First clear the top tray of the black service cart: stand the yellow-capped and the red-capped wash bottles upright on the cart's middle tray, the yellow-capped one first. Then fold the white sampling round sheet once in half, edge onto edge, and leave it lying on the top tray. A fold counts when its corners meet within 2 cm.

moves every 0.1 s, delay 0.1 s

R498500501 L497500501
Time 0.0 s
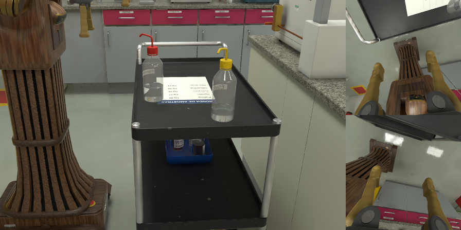C524 R429558541498600500509500400100e378458579 L451545621500600501509501400100e389467665

R498502500 L498502500
R498509500e518515498 L498509500e516521498
R498518499e518523498 L498518500e516530497
R498525499e518531498 L498526500e516537497
R499528499e518533498 L498528500e516539497
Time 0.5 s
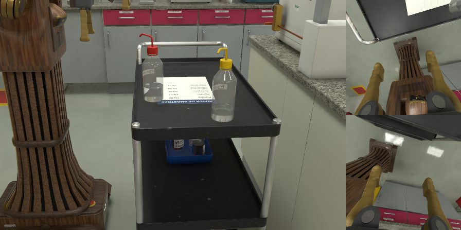C524 R429564541498600500509500400100e378463579 L451550621500600501509501400100e389471664

R499525500e516533499 L498526500e515539498
R499518500e514529500 L498518500e515535498
Re513520500
L498502500
hold
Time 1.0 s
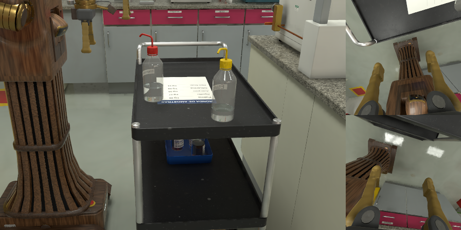C524 R429571542498600500509500400100e377471579 L451557621500600501509501400100e389480665

hold
R507502493500500497500
R517505487500501493500
R532509476500501487500
R544512469500502482500
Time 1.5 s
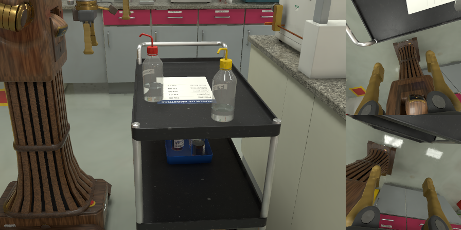C524 R435572538505600500509500400100e380470574 L451557621500600501509501400100e389480665

R552514463500502478500
R557515460500502476500
R559515460500502476500e534516432
R561516461500502475500e532523428
R563515464500503475500e529530425
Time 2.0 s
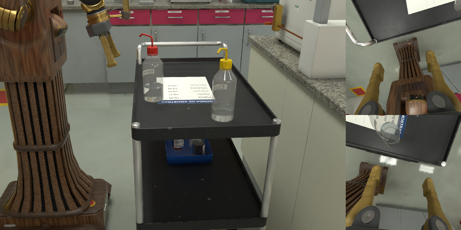C524 R459579523535594502506499400100e388472548 L451557621500600501509501400100e389480665

R565515468500503475500e526538421
R567514472500503474500e525548421
R568514476500503474500
R569514479500503474500
R569513482500503475500
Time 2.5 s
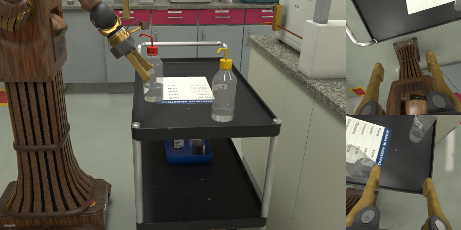C524 R487586514564577501503499400100e393490514 L451557621500600501509501400100e389480665

R568511483501503475500
R564509483501503476500
R553507484501503479500
R539504485500503483500
R522501489
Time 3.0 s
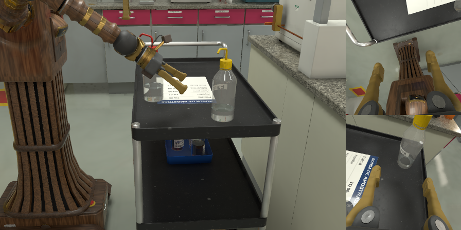C524 R513591509584555500500500400100e400520496 L451557621500600501509501400100e389480665

hold
hold
R499497500500500498500
hold
hold
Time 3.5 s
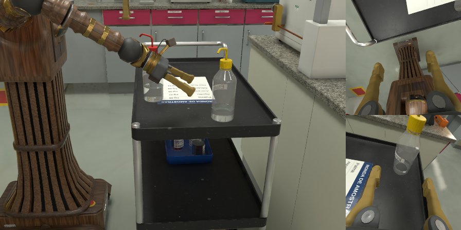C524 R516591508586550499499500400100e400524495 L451557621500600501509501400100e389480665

hold
R505500499
R514502499
R526504498
R535506499
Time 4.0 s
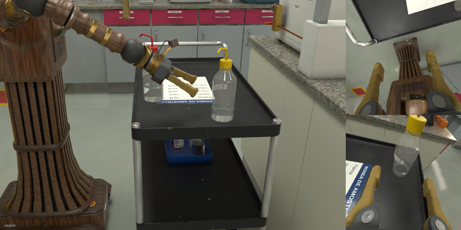C524 R520592507587550499499500400100e404526497 L451557621500600501509501400100e389480665

R537506499
R535506499
R531504499500501500500
R528502499
R524500499
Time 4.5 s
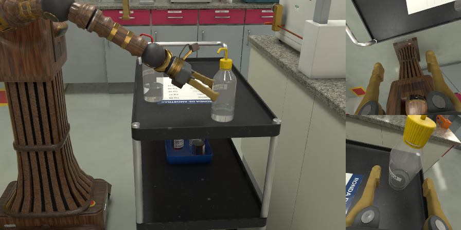C524 R535595507586550499499500400100e415530506 L451557621500600501509501400100e389480665

R519499500
R511499500
hold
hold
R494500498500501501469
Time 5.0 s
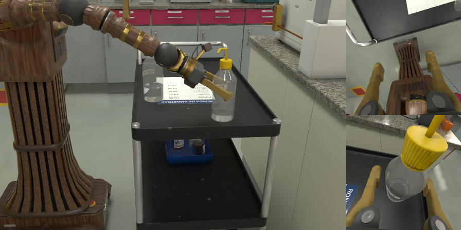C524 R543594508587550499499500400100e423535517 L451557621500600501509501400100e389480665

hold
R493500498
hold
hold
hold
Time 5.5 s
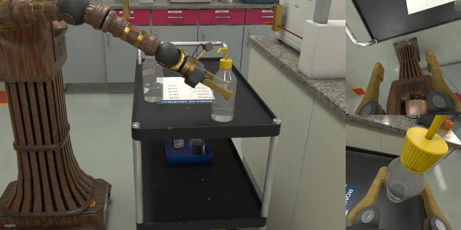C524 R543594508586551499499500400072e423534517 L451557621500600501509501400100e389480665

R492499498500500500496
R491490498
R489479498
R489470498
R488469498499501500500
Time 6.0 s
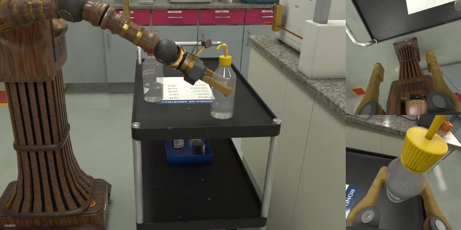C524 R542591508586551500499501400071e422532517 L451557621500600501509501400100e389480665

R490478498
R492488498
hold
hold
hold
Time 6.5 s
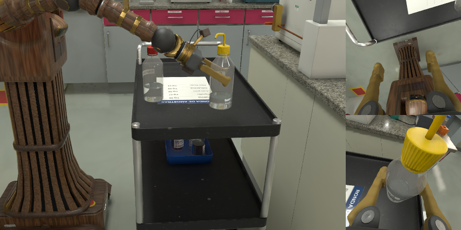C524 R541584507586550499499500400071e420524517 L451557621500600501509501400100e389480665

hold
hold
R494499498
R494498498
hold
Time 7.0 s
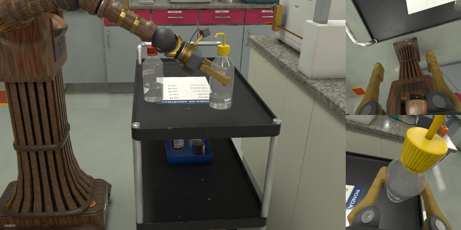C524 R541584507586550499499500400071e420524517 L451557621500600501509501400100e389480665

hold
R494500499
hold
hold
R484499499
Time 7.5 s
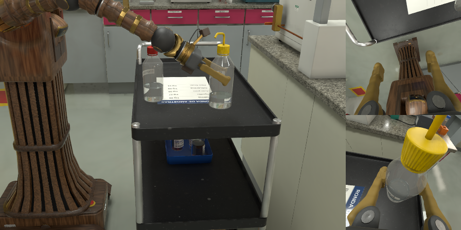C524 R541584508586550499499500400071e420524516 L451557621500600501509501400100e389480665

R473498500
R456497501
R443497502
R433497504
R428496505e458492465
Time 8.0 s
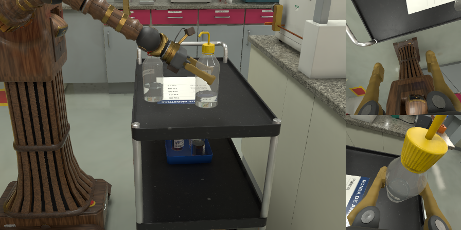C524 R524583508586550498498500400071e407516504 L451557621500600501509501400100e389480665

R425496506500499500500e456496467
R423496506e454498470
R423496505e453498475
R424495505500500500500e454498480
R432495504e462497487
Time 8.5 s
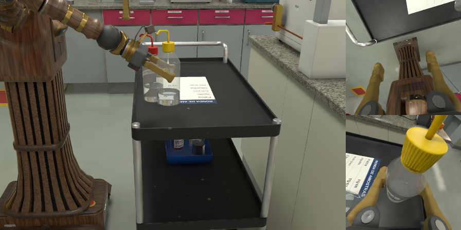C524 R494582511587550499499500400071e381515488 L451557621500600501509501400100e389480665

R444497504495498501500e483478505
R453498503499501500500e501458522
R453498502e511446534
R447498502e514442541
R443497502e515447544
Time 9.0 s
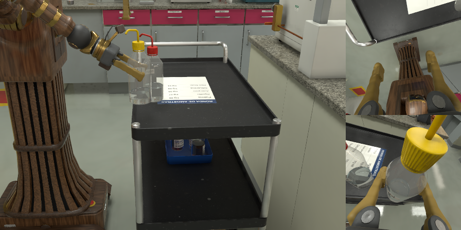C524 R473584512586551498499499400071e373501493 L451557621500600501509501400100e389480665

R445499504e517461538
R449508506501501498500e526478529
R460528507501502499500e547502518
R470550508500503501500e562529503
R483563509500504500500e564555488
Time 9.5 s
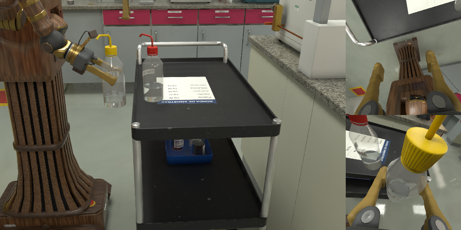C524 R455589515587550497497500400071e376490503 L451557621500600501509501400100e389480665

R490569510500504500500e555572478
R492570509500504500500
R493571508500504501500
R494571508500505501500
R495571508500505501500
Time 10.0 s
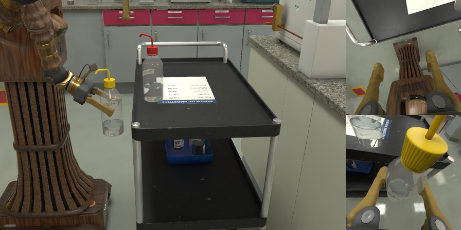C524 R452621520586550492490500400071e398524493 L451557621500600501509501400100e389480665

R495571508500505501500
R494572509500504501500
R495572511500504500500
R496572512501504500500
R502569511501504501500
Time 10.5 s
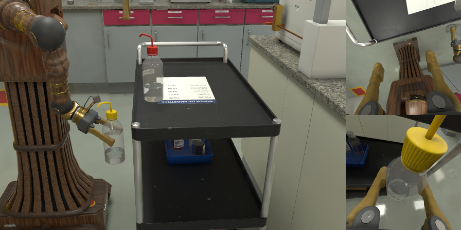C524 R452650523586549485483500401071e410554501 L451557621500600501509501400100e389480665

R511563508501504501500
R527550502
R542536496500502501500
R555520490
R563508487
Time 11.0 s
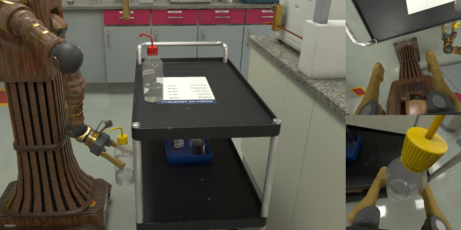C524 R464671523585549482480500402071e416570513 L451557621500600501509501400100e389480665

R567500485e512503519
R566498485e510507520
R556500486
R544504489
R528514493
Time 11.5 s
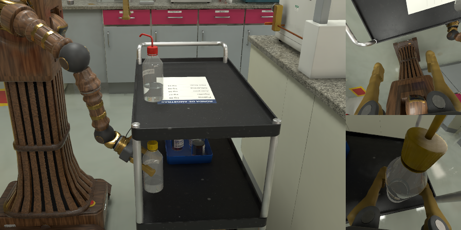C524 R490673518585550482479500402071e419572519 L451557621500600501509501400100e389479665

R514522496
R503524498
R498520500500500500521
R497512500
hold
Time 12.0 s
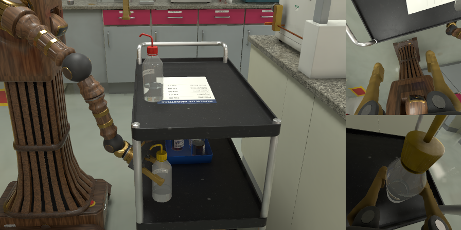C524 R494681517585550482479500402088e418582525 L451557621500600501509501400100e389479665

hold
hold
hold
R489497502
R478496505
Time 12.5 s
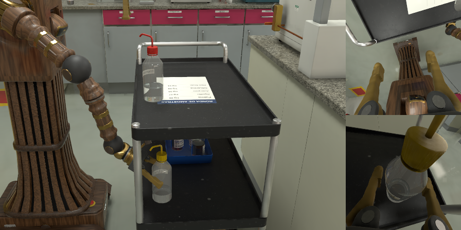C524 R493682517585550482479500402092e418582525 L451557621500600501509501400100e389479665

R463494508
R450492511
R441490513
R436488514e495492484
R438480516
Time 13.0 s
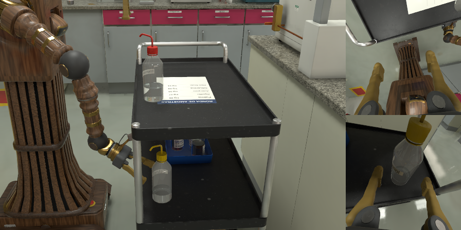C524 R474679521585550482479500402092e417577518 L451557621500600501509501400100e389480665

R442471517500498500500
R453457517500495500500
R465447516500491500500
R479439515500488499500
R489434514500487499500e494447477
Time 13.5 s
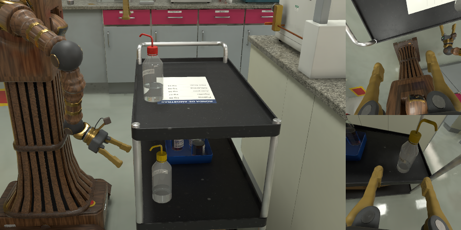C524 R456662528585551489487500401092e415564508 L451557621500600501509501400100e389480665

R495432514500488499500e491443478
R497431513500488499500e487441480 Le515511499
R498431513500488499500e483440482
R498431513500488499500e482437487
R498430513500488499500e480435492
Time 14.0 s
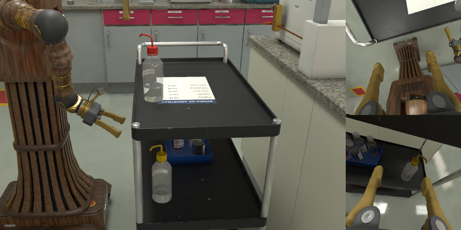C524 R455634534586551504504501400092e408539498 L451557621500600501509501400100e389480665

R498430513499488499500e479434498
R499430512499488499500e478432505
R501431512499489499508
R504433511500492499500
R508437509
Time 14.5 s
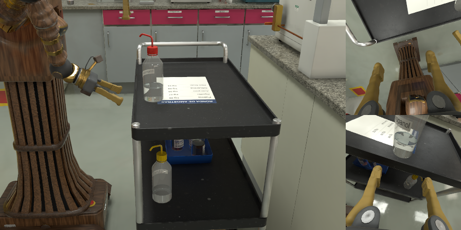C524 R455606539585550517520500402100e396510498 L451557621500600501509501400100e389480665

R508447507
R507460505
R504476502
R502488500
hold
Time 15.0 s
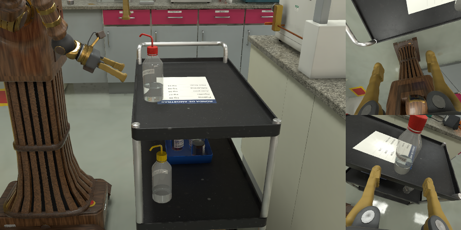C524 R458591542585550518521500402100e389495505 L451557621500600501509501400100e389480665

hold
hold
hold
hold
R498499498
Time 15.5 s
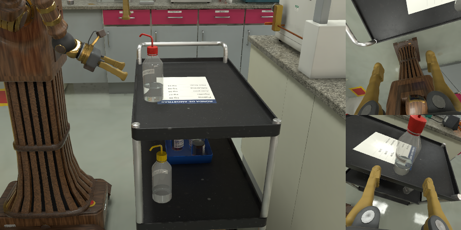C524 R459591542585550518521500402100e389495505 L451557621500600501509501400100e389480665

hold
hold
R498499498
hold
hold
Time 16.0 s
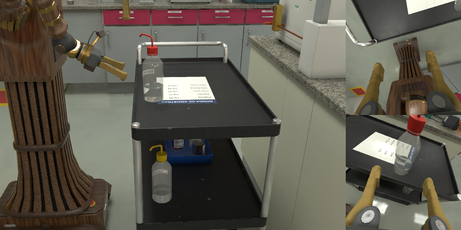C524 R459591541585550518521500402100e389495504 L451557621500600501509501400100e389480665

R505501500
R514503502
R527505505
R536507507
R539506508
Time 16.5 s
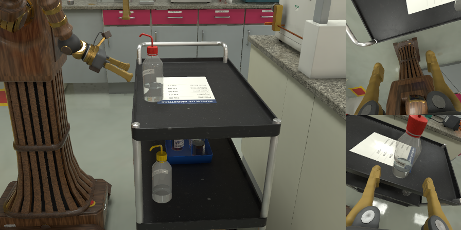C524 R466593543585550518521500402100e394497507 L451557621500600501509501400100e389480665

R537504508
R534502507
R531501506
R528500505
R523499504
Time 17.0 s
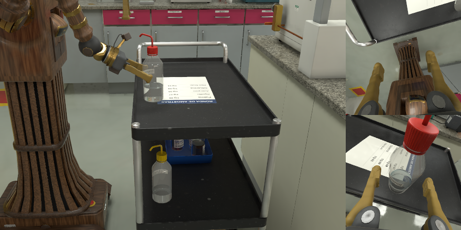C524 R481594546585550518521500402100e403500512 L451557621500600501509501400100e389480665

R515499503
hold
hold
R499499500500500500469
hold
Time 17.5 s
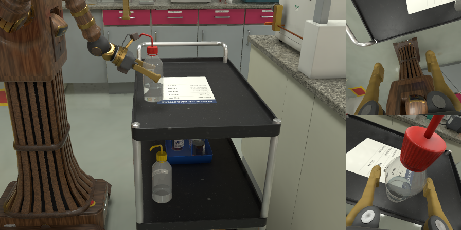C524 R485594547585550518521500402100e405500514 L451557621500600501509501400100e389480665

hold
R498498499
hold
hold
R498497499499500500496
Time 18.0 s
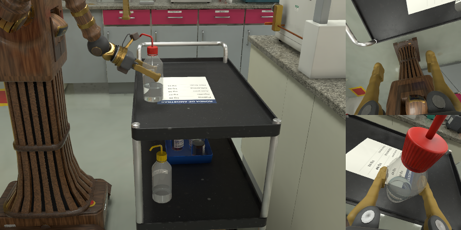C524 R485594547585550519521500402072e405500514 L451557621500600501509501400100e389480665

R496488499
R494478499
R493470499
R492468499
R494476499
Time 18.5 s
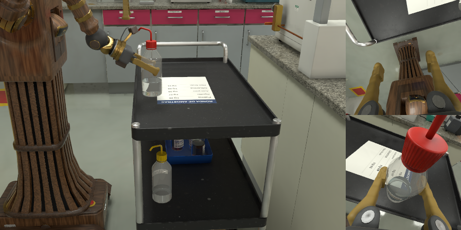C524 R484587547585550518521500402071e400494515 L451557621500600501509501400100e389480665

hold
hold
R498498499
hold
hold
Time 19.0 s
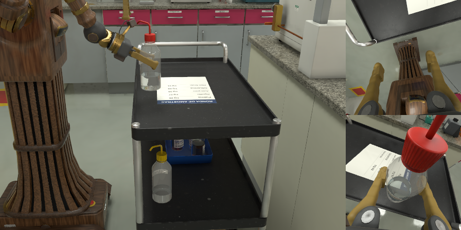C524 R483584547585550518521500402071e397491515 L451557621500600501509501400100e389480665

R488498499500497500500
R476497500500493500500e492510482
R459495500500488500500
R445494500500484500500
R437496501500481500500
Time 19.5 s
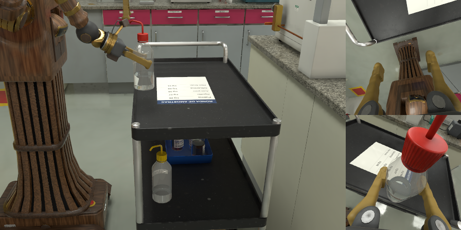C524 R473583547582550527532500405071e387493506 L451557621500600501509501400100e389480665

R435501502500480500500e457519465
R443511503500484500500e478515479
R454523503e507510495
R469539503500499500500e542517504
R480553503500506500500
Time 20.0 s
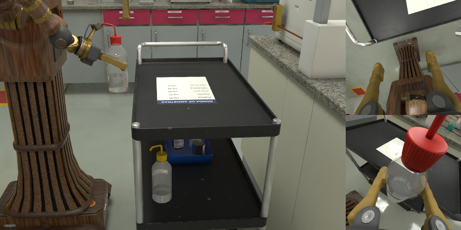C524 R452589548576550542548500412071e377497497 L451557621500600501509501400100e389480665

R488563502500511500500
R492568501500513501500
R494570501499514501500
R494570501499514501500
R495570501500513501500
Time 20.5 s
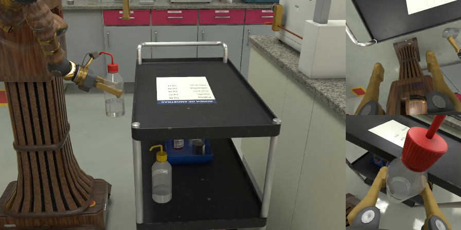C524 R450613549582549530535500406071e396517495 L451557621500600501509501400100e389480665

R495570501500513501500
R496571502500513500500
R496571504500513500500
R496571505501513500500
R497570505501513501500
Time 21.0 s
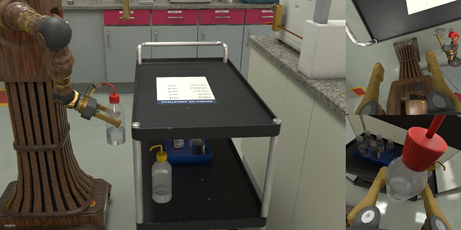C524 R449646549586549512514499401071e414555504 L451557621500600501509501400100e389480665

R503566504501514501500
R513560504500514501500
R529547502500510501500e509536533
R543533501e509520527
R556518499e511506521
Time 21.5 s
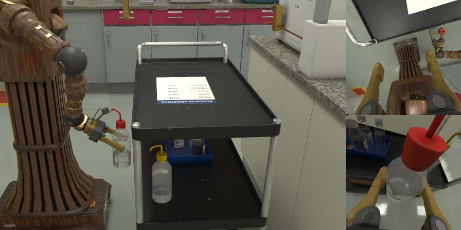C524 R457669550587550498498500400071e418575518 L451557621500600501509501400100e389480665

R563507498
R566501497
R565498497
R555501498
R542505498
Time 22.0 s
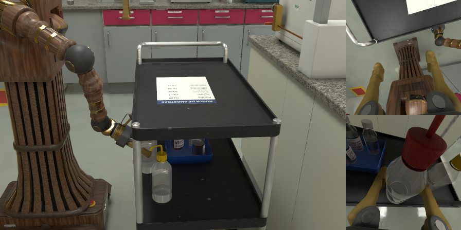C524 R481672550587550498498500400071e421574523 L451557621500600501509501400100e389480665

R525515499
R512523499
R502525500
R499520500500500500521
R497512500
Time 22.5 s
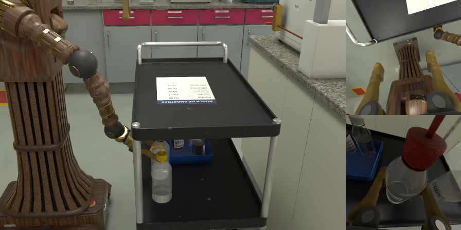C524 R491681550587550498497500400071e421581532 L451557621500600501509501400100e389480665

hold
hold
hold
hold
hold
